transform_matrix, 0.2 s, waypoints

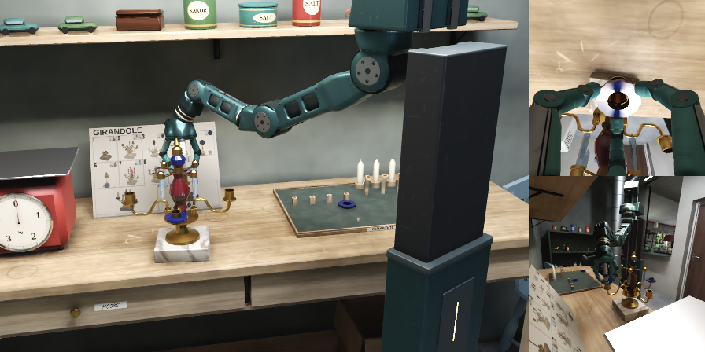R 664 185 197, -11 8 -99, -82 -57 4, 49, tips 0 -32 152, 29 17 152, -29 17 152. Base. Camera -774 999 761, 74 -58 -34, -62 -78 -1
matrix: 0.562 -0.821 -0.106 0.664 -0.817 -0.570 0.083 0.185 -0.128 0.040 -0.991 0.197; gripper: 0.049; thumb: 0.000 -0.032 0.152; index: 0.029 0.017 0.152; middle: -0.029 0.017 0.152
base: 0.000 0.000 0.000

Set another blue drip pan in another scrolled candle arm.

matrix: 0.562 -0.821 -0.098 0.662 -0.818 -0.570 0.076 0.187 -0.118 0.038 -0.992 0.197; gripper: 0.034; thumb: 0.001 -0.020 0.148; index: 0.011 0.006 0.145; middle: -0.012 0.013 0.146
